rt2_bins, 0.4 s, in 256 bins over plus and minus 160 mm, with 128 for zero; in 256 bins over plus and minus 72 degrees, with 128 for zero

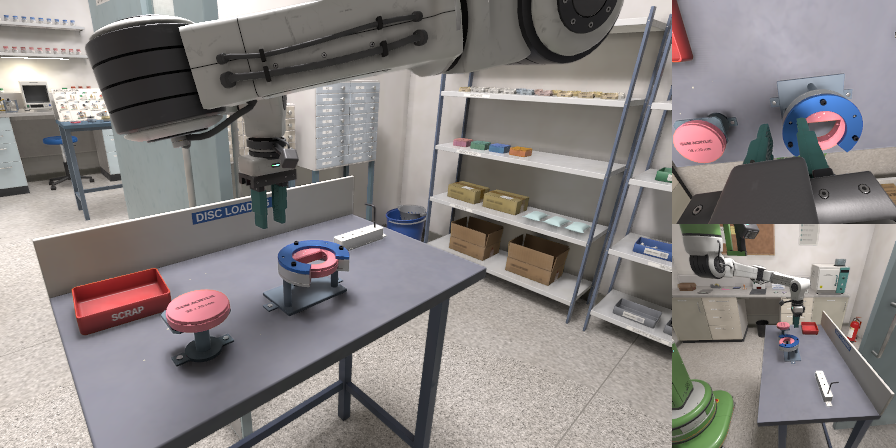R 737 78 178, 0 0 -100, 7 -100 0, 32. Base. Camera 123 438 441, 71 -61 -36, -64 -76 2

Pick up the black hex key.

0 147 43 123 128 128 130 169 128 128 128
